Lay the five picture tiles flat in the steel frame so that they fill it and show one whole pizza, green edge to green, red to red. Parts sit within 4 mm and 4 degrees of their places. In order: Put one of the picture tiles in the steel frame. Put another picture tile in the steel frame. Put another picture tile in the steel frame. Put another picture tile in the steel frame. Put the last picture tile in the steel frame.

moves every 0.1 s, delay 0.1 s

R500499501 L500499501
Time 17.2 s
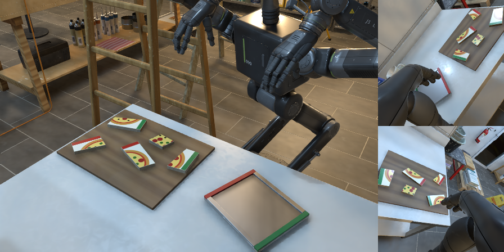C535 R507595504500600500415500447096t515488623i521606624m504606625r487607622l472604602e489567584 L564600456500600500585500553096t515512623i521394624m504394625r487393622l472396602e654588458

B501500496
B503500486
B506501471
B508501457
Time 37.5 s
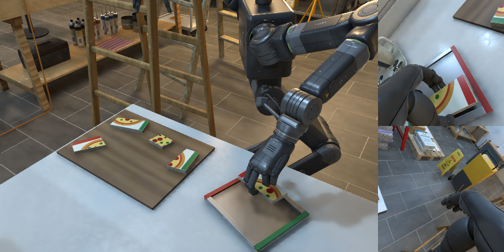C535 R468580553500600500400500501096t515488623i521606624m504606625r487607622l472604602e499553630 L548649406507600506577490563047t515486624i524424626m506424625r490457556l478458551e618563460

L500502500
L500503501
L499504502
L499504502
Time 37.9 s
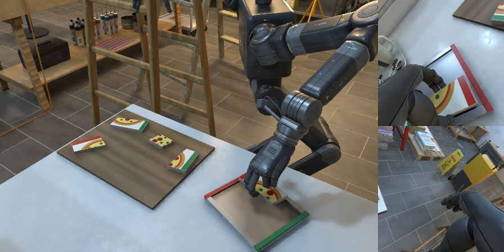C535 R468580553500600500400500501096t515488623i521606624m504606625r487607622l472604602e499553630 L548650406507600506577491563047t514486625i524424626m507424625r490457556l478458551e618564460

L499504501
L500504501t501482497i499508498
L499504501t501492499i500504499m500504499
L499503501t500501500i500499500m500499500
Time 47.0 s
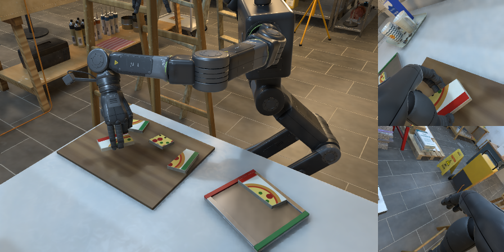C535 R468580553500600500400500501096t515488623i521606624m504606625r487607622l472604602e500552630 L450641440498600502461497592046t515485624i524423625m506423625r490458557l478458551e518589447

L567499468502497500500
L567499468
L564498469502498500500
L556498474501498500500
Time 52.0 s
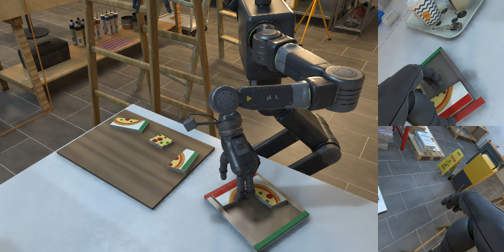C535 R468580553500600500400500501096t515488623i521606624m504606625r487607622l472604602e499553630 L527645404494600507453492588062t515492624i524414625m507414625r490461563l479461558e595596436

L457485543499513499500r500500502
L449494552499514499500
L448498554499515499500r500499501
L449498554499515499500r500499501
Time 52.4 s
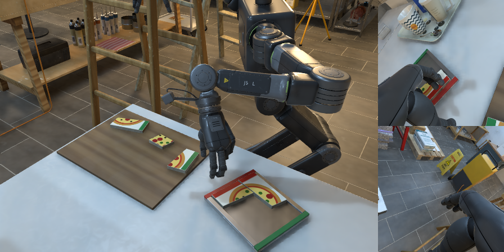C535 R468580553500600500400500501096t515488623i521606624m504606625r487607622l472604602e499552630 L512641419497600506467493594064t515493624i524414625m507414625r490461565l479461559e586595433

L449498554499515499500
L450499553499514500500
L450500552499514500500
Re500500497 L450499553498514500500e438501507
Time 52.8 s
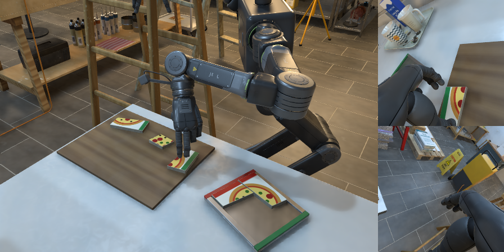C535 R468580553500600500400500501096t515488623i521606624m504606625r487607622l472604602e499552630 L490641441499600504488495599064t515493624i524414625m507414625r490460566l479461559e558598431

L450498553498514500500e437495512
L449496554498515500500e437491517
L448498556499515500500e436494523
L450501554499514500500e441490527
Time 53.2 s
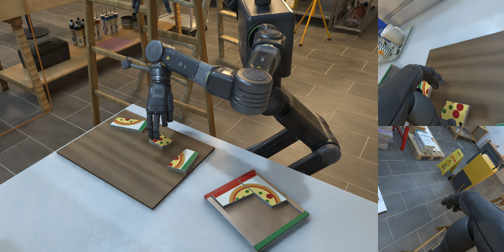C535 R468580553500600500400500501096t515488623i521606624m504606625r487607622l472604602e499552630 L471641461500600502507498600064t515493624i524414625m507414625r490460566l479461559e534596437

L451502553499514501500e445482531
L456503547498513501500e454476531
L464507540499512501500e463483529
L477512527499509501500
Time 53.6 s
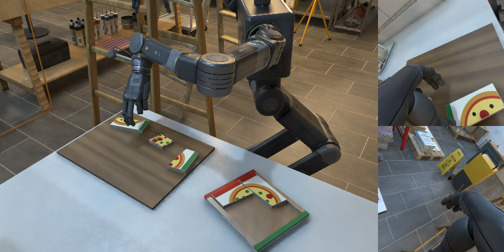C535 R468580553500600500400500501096t515488623i521606624m504606625r487607622l472604602e500552630 L453643479501600500524500597064t515493624i524414625m507414625r490460566l479461559e515589449

L489518514500506501500
L497515504500503501500
L500507501
L501500501500501500500
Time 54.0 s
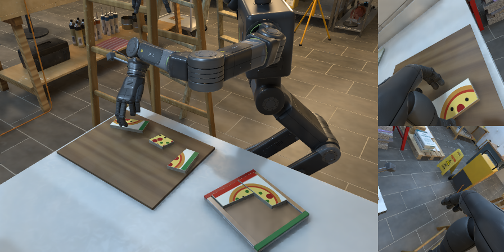C535 R468580553500600500400500501096t515488623i521606624m504606625r487607622l472604602e499552630 L450648482500600500529500596064t515493624i524414625m507414625r490460566l479461559e512591451

hold
hold
L501503501
L501508500
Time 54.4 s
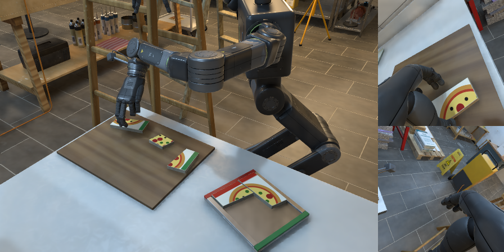C535 R468580553500600500400500501096t515488623i521606624m504606625r487607622l472604602e499552630 L450649482500600500530500595064t515493624i524414625m507414625r490460566l479461559e512591451

L501512500
L501512500t500497500i500503500m500503500
L501509501t500491500i500508500m500508500
L501506501t500488500i500512500m500512500
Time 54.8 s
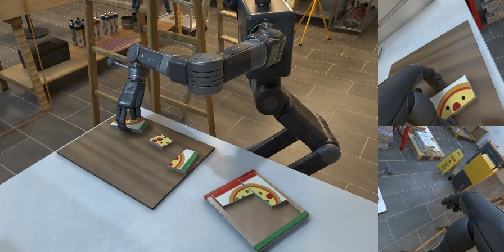C535 R468580553500600500400500501096t515488623i521606624m504606625r487607622l472604602e499552630 L450653482500600500530500595061t515492624i524415625m507415625r490460566l479461559e512593451

L501502502t500496500i500501500m500501500
Lt501492499i500502499m500502499r500500498l500500499
L501500501t501486498i499505499m500504498r500500497l501500497
Lt501484498i499508500m499508499
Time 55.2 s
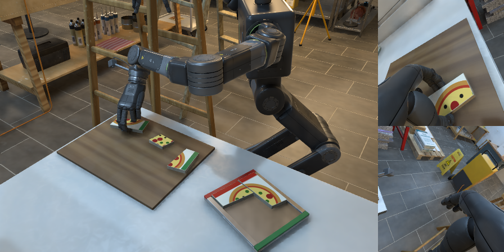C535 R468580553500600500400500501096t515488623i521606624m504606625r487607622l472604602e499552630 L450655482500600500530500595048t515484624i524421625m507421625r490460564l479461558e512594451

Lt501483498i499509500m499509499r500500497l501499497
Li500509499r500500497
Lt501483497l500500498
L501496501m500508498r500500497l500500498
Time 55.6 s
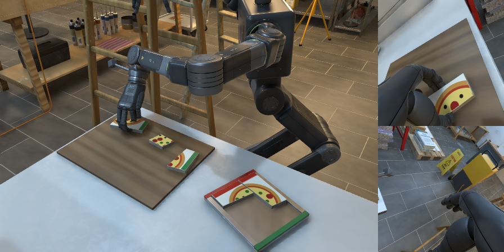C535 R468580553500600500400500501096t515488623i521606624m504606625r487607622l472604602e499552630 L450654482500600500530500595047t515484624i524422625m506422625r491460561l479460555e512594451

L501491501
L502481500500501501500r500499497l500499498
L504469497500502501500
L514466487499505500500
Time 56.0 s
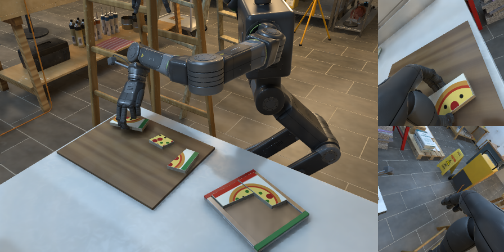C535 R468580553501600500400501501096t515488623i521606624m504606625r487607622l472604602e499552630 L450651482500600500531500595047t515484624i524422625m506422625r491459558l479459553e512593451

L527472471499507500500r499499499l500499498e537492474
L539483457499508500500e556499464
L545491449499509501500e567507464
L547495447499509501500r500499499
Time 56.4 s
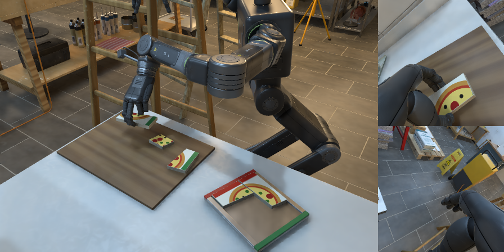C535 R468580553500600500400500501096t515488623i521606624m504606625r487607622l472604602e499552630 L463642467499600499541501591047t515484624i524422625m506422625r490458557l478458551e532591438

L548497447498510500500
L548497447498510500500
L547498448498510500500
L547498448499509501500
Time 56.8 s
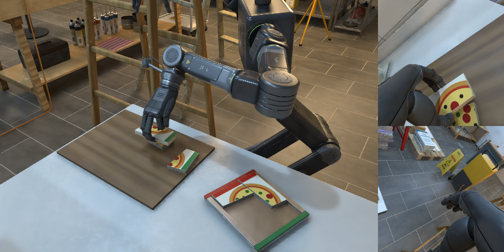C535 R468580553500600500400500501096t515488623i521606624m504606625r487607622l472604602e499552630 L481641447498600497552503585047t515484624i524422625m506422625r490458556l478458551e563599431

L548499447499509501500
L548498446499509501500e578527516
L548499446498509501500e570527522
L547499447498510501500e559523525
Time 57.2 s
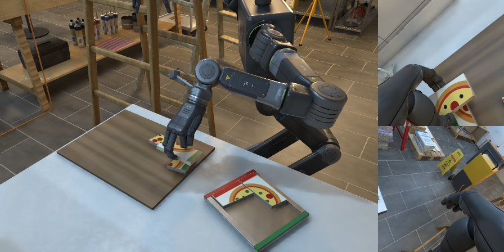C535 R468580553500600500400500501096t515488623i521606624m504606625r487607622l472604602e499553630 L498641426497600496562505578047t515484624i524422625m506422625r490458556l478458551e592609436

L547499447498510501500e551517526
L547499447499510501500e542514525
L547499447499509501500e533511522
L547499446499510501500e526509519
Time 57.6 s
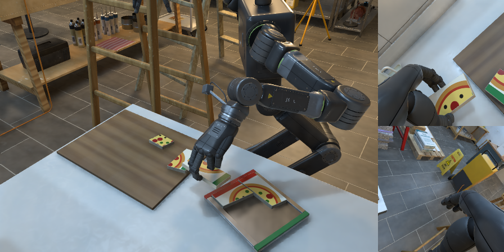C535 R468580553500600500400500501096t515488623i521606624m504606625r487607622l472604602e499552630 L516641406494600495571507570047t515484624i524422625m506422625r490458556l478458551e610615445

L547501447498510501500e517508514
L542502451498509501500e511507510
L536507459498508501500e504507505
L525511471499506501500
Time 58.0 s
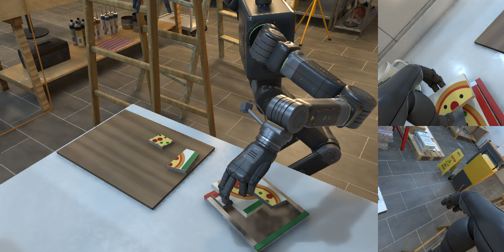C535 R468580553500600500400500501096t515488623i521606624m504606625r487607622l472604602e499552630 L533643386492600495579509561047t515484624i524422625m506422625r490458556l478458551e615618449

L514516484499504500500
L505513495499503500500
L501507500
hold
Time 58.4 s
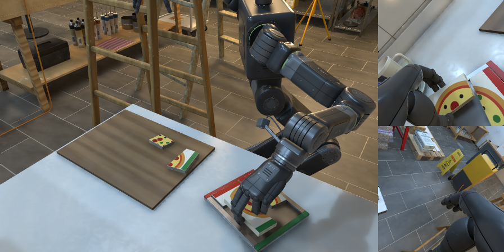C535 R468580553500600500400500501096t515488623i521606624m504606625r487607622l472604602e499552630 L537648382491599494581510557047t515484624i524422625m506422625r490458556l478458551e615620450

hold
hold
L499499501
L500502501499499499500
L500504501
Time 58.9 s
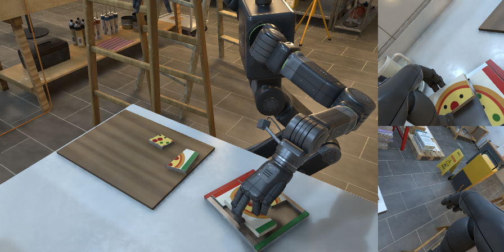C535 R468580553500600500400500501096t515488623i521606624m504606625r487607622l472604602e499552630 L537649382492599494581510557047t515484624i524422625m506422625r490458556l478458551e615620450

L500504502499499499500
L499503502
L499503502
L499504501
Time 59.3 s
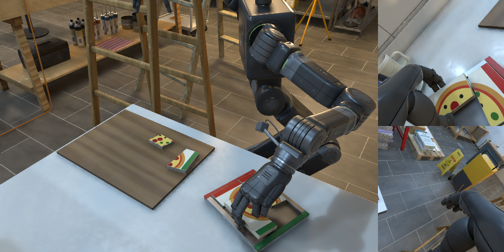C535 R468580553500600500400500501096t515488623i521606624m504606625r487607622l472604602e499552630 L537651382493599493581510558047t515484624i524422625m506422625r490458556l478458551e615620451

L499504501
L499504501t500488498i499506499m500505499
L500502501t500497500i500501500m500501500
L500501501t500501500i500499500m500499500
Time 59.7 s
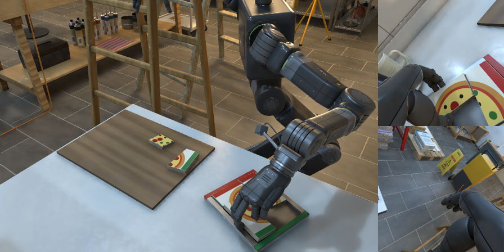C535 R468580553500600500400500501096t515488623i521606624m504606625r487607622l472604602e499552630 L537653382493599493581510558048t515485624i524422625m506422625r490458556l478458551e616621451

Lt500501500i500498500m500499500
Lt500502500i500498500m500498500
Lt500503500i500498500m500498500
Lt500504500i500497500m500497500
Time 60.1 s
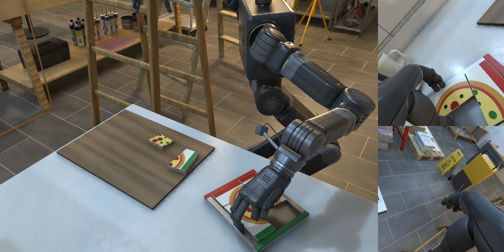C535 R468580553500600500400500501096t515488623i521606624m504606625r487607622l472604602e499552630 L537653382493599493581510558054t515487624i524418625m506418625r490458556l478458551e616621451

Lt500505500i500498500m500498500
hold
Lt500504500
L499494501
L499485501t501504500
L497475503500493500500t501505500i500496500m500497500r500500503l500502504e498493496
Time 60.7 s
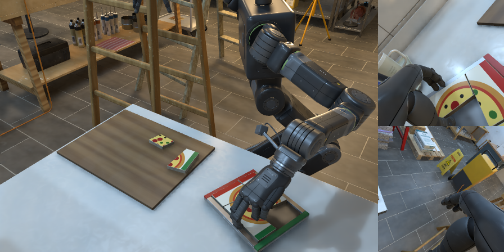C535 R468580553500600500400500501096t515488623i521606624m504606625r487607622l472604602e499552630 L537652382493600493581510558058t515491624i524417625m507417625r490458556l478458551e616621451

L494470507501483499500t500502500r500501504l500501503e499490496
L486474517501473498500m500497500r500502507l500502505e497488494
L477483528501466498500r500500504
L469491537501462499500t500499500r500500504l500500502
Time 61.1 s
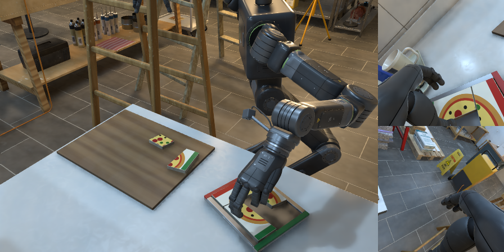C535 R468580553500600500400500501096t515488623i521606624m504606625r487607622l472604602e499553630 L533642387497600493561508579065t515494624i524414625m507414625r490459562l478461556e615616449

L466495540502460500500r500500502l501500502
L465497540502459500500r500500502e457487471
L466499540502459499500r500500502l500500502e445486468
L466499541502459499500l500500502e436482469
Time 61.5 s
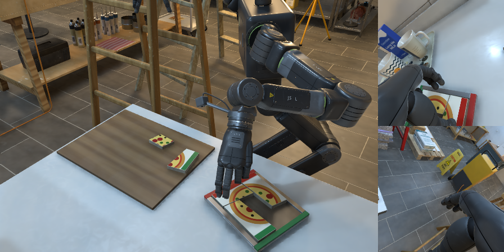C535 R468580553500600500400500501096t515488623i521606624m504606625r487607622l472604602e499553630 L521641402500600494513506599064t515493624i524413625m507414625r490459565l479461558e601611439

L466498541502459500500r500501501e430475473
L473498534502466500500e440477481
Re501498499 L483499522501478499500e460481490
Re499502498 L491500513501487499500e477486494
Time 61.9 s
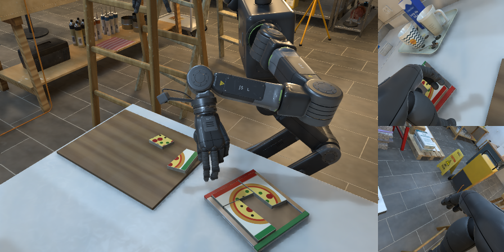C535 R468580553500600500400500501096t515488623i521606624m504606625r487607622l472604602e499552630 L510641414501600496469504595064t515493624i524413625m507414625r490460566l479461559e580602432

L494499509501491500500e486486498
Re500500498 L494498508501492500500e487485498
L494498508501493500500e488484499
Re501500499 L494500509501493500500e487485499
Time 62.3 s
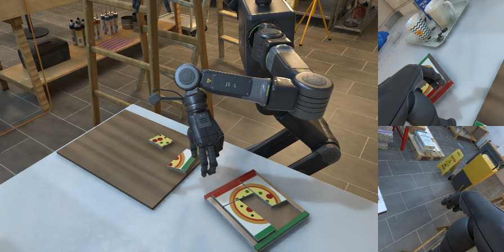C535 R468580553500600500400500501096t515488623i521606624m504606625r487607622l472604602e499552630 L508641417502600497460504591064t515493624i524413625m507414625r490460566l479461559e575598431

L494498509500493500500e488486500
L495500509500492500500e486486501
L494499509500492500500e488488500
L494500508501492500500e486486501
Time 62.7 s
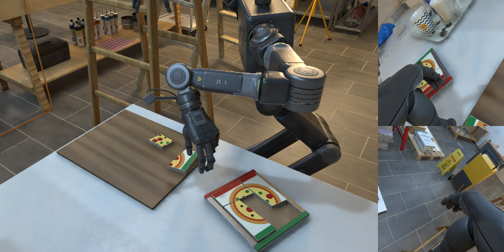C535 R468580553500600500400500501096t515488623i521606624m504606625r487607622l472604602e500552630 L506641420502600497451503587064t515493624i524413625m507414625r490460566l479461559e570593431

L494499508501492500500e486487501
L494500509501492500500e487488501
L494499510500491501500e485488502
L494499510500491501500e486490502
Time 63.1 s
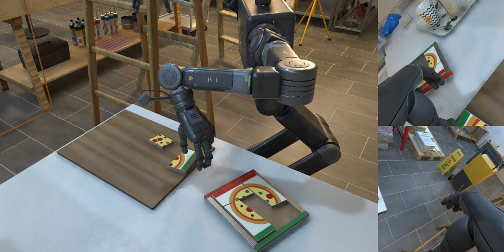C535 R468580553500600500400500501096t515488623i521606624m504606625r487607622l472604602e500552630 L503641423502600498441502581064t515493624i524413625m507414625r490460566l479461559e564588431

L494500509500492501500e487492502
L493499509500492500500e486492502
L493499509500492500500e484491503
L493499509501491500500e484488504
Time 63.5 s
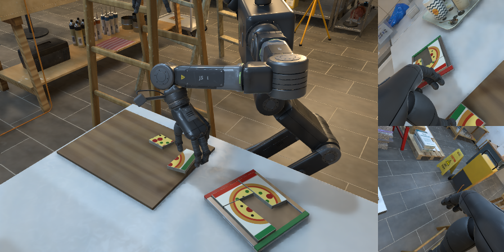C535 R468580553500600500400500501096t515488623i521606624m504606625r487607622l472604602e500552630 L501642426502600498433502574064t515493624i524413625m507414625r490460566l479461559e560585432

L493500510501491501500e486485505
L491504512501487501500e479476509
L489511516500481501500e470469514
L490515514500479501500e470472515
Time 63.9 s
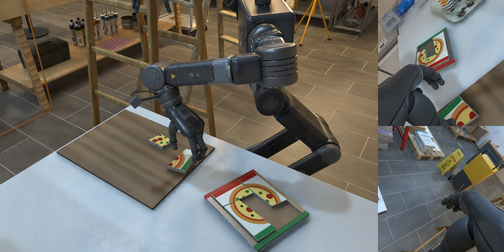C535 R468580553500600500400500501096t515488623i521606624m504606625r487607622l472604602e500552630 L497644431501600500421501561064t515493624i524413625m507414625r490460566l479461559e550575436

L495515508500483501500e476480513
L499510502501490501500e489490507
Le496498502
L502500501
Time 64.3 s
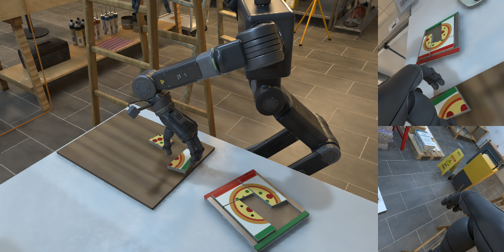C535 R468580553501600500400501501096t515488623i521606624m504606625r487607622l472604602e500552630 L495649433500600500412500547064t515493624i524413625m507414625r490460566l479461559e543570439

L502499501500500500500
hold
L501499501
L501503501e497498502
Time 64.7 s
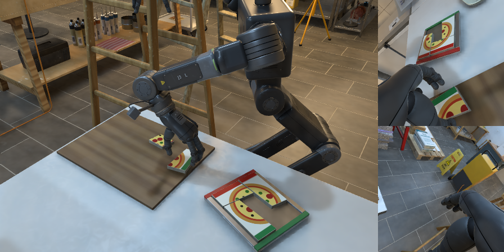C535 R468580553500600500400500501096t515488623i521606624m504606625r487607622l472604602e500552630 L495649433500600500412500547064t515493624i524413625m507414625r490460566l479461559e543570439

L501508501e495497503
L501511501e493496504
L501511501t500496500i500504500m500504500e493497503
L501509501t500490500i500510500m500510500
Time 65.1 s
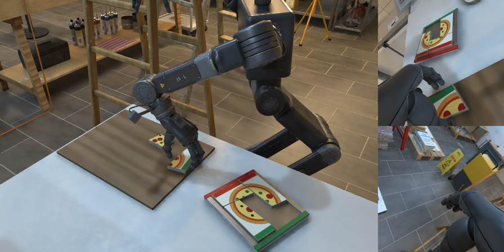C535 R468580553500600500400500501096t515488623i521606624m504606625r487607622l472604602e500552630 L495653433501600500412501547063t515492624i524414625m507414625r490460566l479461559e541569440

L500506501t500488500i500512500m500512500
Lt500496500i500502500m500501500
Lt501491499i499502500m500502499r500500498l500500498
L501500501t501484498i499505499m500505498r500500497
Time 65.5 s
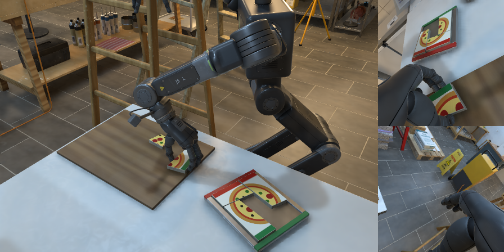C535 R468580553500600500400500501096t515488623i521606624m504606625r487607622l472604602e500552630 L495654433500600500412500547050t515486624i524421625m507421625r490460566l479461559e540569441

Lt501483498i499507499m499508498r500500497l501500497
Lt501483497i499510499m499509498r500500497
Lt501483497m500510498r500500497l501499498
Lr500500497l500499498
L501495501500499500500t501482497r500500497l500500498
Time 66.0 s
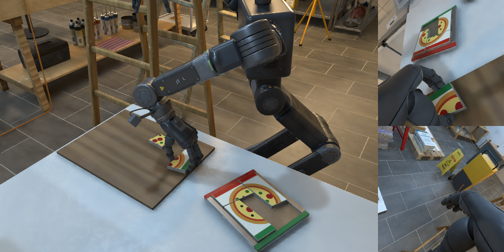C535 R468580553500600500400500501096t515488623i521606624m504606625r487607622l472604602e500552630 L495654433500600500412500547047t515484624i523422625m506422625r490460561l479460555e540569441

L501490501m500508499l500500498
L502478500500501500500r500499497l500499498e505487504
L504468499499504499500e508477508
L516465489499507499500e519471509
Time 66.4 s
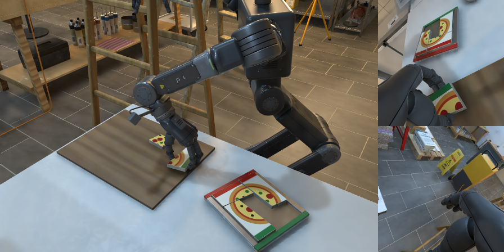C535 R468580553501600500400501501096t515488623i521606624m504606625r487607622l472604602e500552630 L495652433500600500412500547047t515484624i523422625m507422625r490460558l479460553e541567441

L532473475499508498500m499509498r499499499l500499498e534476503
L547485463499510498500e546485498
L553493457499511498500e549489498
L555498456498511498500i500509499r500498499e549491501
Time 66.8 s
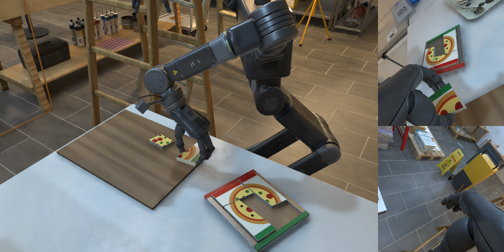C535 R468580554501600500400501501096t515488623i521606624m504606625r487607622l472604602e500552630 L505641424502600499417502556047t515484624i523422625m506422626r490458557l478458551e553558443

L555498455498511498500e546489505
L555498456498511497500
L555498456498512497500
L555498456497512497500
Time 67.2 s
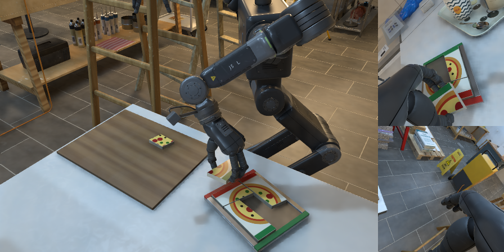C535 R468580553500600500400500501096t515488623i521606624m504606625r487607622l472604602e500552630 L528641405504600497427505568047t515484624i524422625m506422626r490457556l478458551e574553445

L555499455497512498500
L549503460497510498500
L541508467498509498500
L527513479498507498500
